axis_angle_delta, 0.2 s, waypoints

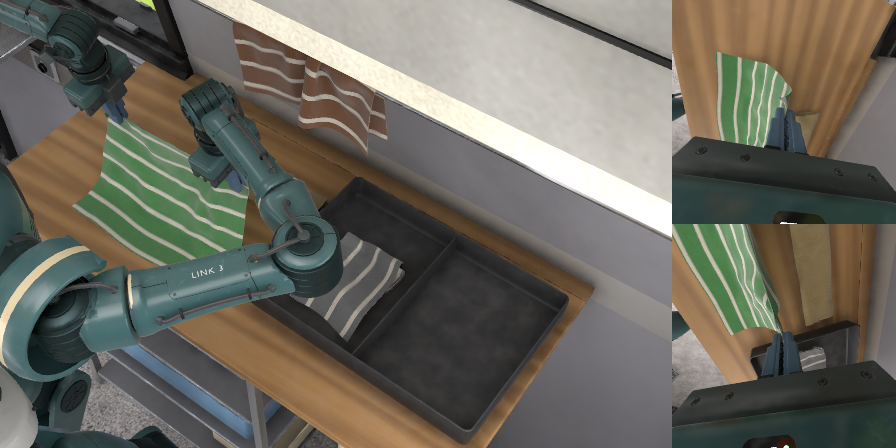R 448 -149 170, 20 0 -98, 98 -1 20, 3. L 442 120 170, 21 0 -98, 98 0 21, 3. Base. Camera -254 -878 1290, 50 38 -78, 60 -80 0

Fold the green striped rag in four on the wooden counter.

right position: 0.1 0.1 -0.9; gripper: 0.0
left position: 0.1 0.1 -0.8; rotation: 0.16 0.99 -0.01 0.3; gripper: 0.0
base: 0.0 0.0 0.0
